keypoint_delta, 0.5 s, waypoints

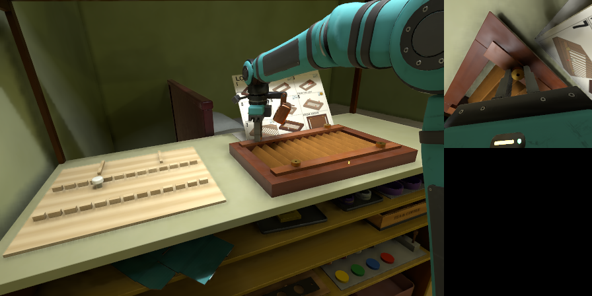R 113 282 799, 0 100 0, 30 0 95, 25. Base. Camera 346, -2 37 93, 100 7 0

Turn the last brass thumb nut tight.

R500500500494500514506500486 B500500500
